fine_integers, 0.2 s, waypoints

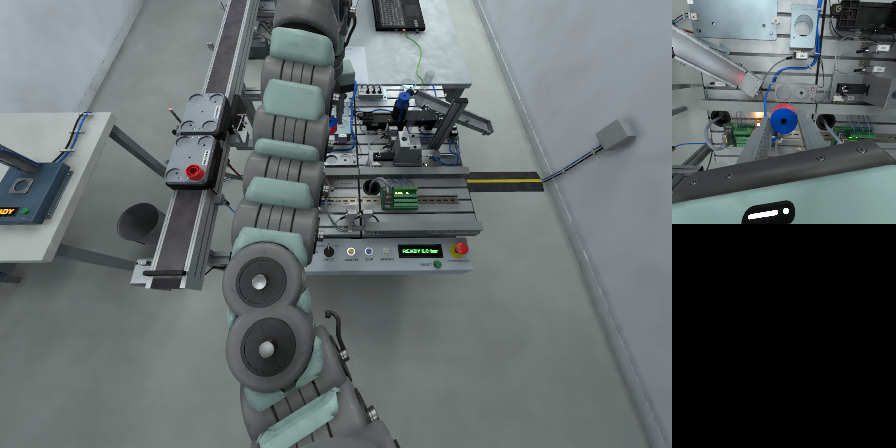R 778 10 1011, 1 0 -100, 26 -97 1, 39. Base. Camera 276 -1 1495, 36 0 -93, -1 -100 0
77835,986,101108,31101,4116,228,3899,0,0,0

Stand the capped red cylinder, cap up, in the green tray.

77485,1010,104020,31133,4118,42,2905,0,-2,-1
